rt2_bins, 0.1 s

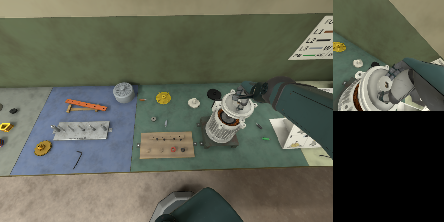R 420 379 1106, 0 0 -100, 71 70 0, 42, tips 15 16 124, 21 73 125, 4 73 125. Base. Head 58 58. Camera -23 232 1609, 28 45 -85, 85 -53 0

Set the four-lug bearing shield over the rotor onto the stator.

0 129 128 126 128 128 128 182 128 128 128 128 128 128 128 128 128 128 128 128 128 128
